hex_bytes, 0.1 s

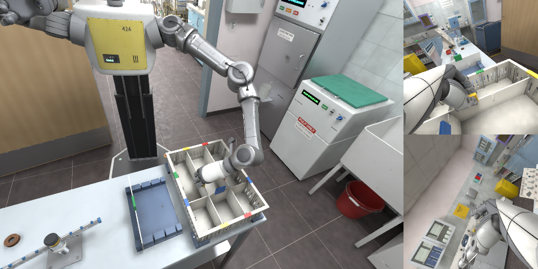R -310 92 449, 80 -14 -58, -57 9 -82, 104, tips 9 -10 133, 25 112 135, 7 113 135, -11 113 131. L 71 674 457, -17 95 28, 91 4 42, 4, tips 17 -41 135, 25 -60 135, 6 -61 136, -11 -62 132. Camera 787, 7 68 73, 99 -10 0

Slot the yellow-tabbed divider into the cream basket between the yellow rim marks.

8008008008008008000008008008008008008008008008008008008008017FB7FB800800800F977FD8107FD8067E68068007F38008007F4800
